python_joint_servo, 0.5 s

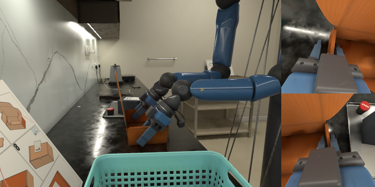R joints -9 -2 95 -25 -56 21, 558 -219 903, 64 -25 -73, -16 -97 19, 19. L joints -26 10 78 -13 -49 21, 596 5 886, 65 -13 -75, -18 -98 1, 44. Torso joints 788. Base. Camera 776 614 1167, -28 -94 -18, -96 29 -1
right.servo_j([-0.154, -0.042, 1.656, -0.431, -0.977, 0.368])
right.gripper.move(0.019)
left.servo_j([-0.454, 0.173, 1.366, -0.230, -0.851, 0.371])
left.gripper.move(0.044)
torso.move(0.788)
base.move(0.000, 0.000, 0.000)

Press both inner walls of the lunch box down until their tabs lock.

right.servo_j([-0.168, -0.033, 1.645, -0.467, -0.990, 0.377])
right.gripper.move(0.008)
left.servo_j([-0.466, 0.173, 1.341, -0.271, -0.822, 0.414])
